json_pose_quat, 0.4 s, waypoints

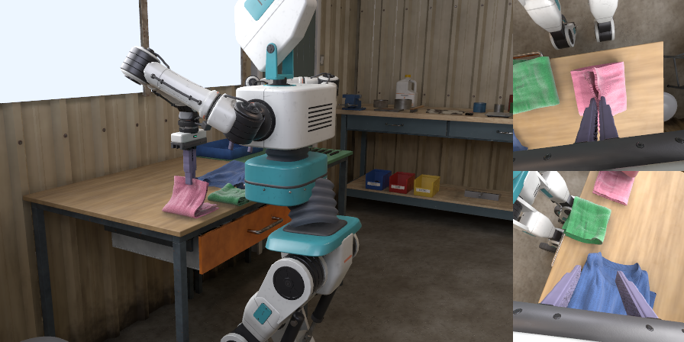R 398 -284 961, 0 34 -94, 98 17 6, 70. L 370 66 907, 2 -2 -100, 1 100 -2, 5. Base. Camera -670 1351 1303, 51 -83 -22, -85 -52 0
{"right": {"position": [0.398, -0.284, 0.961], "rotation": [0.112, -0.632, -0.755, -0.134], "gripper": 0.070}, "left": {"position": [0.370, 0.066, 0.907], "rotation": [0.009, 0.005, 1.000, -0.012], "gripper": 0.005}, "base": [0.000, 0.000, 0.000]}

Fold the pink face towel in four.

{"left": {"position": [0.370, 0.033, 0.878], "rotation": [0.014, 0.005, 0.993, 0.118], "gripper": 0.000}}
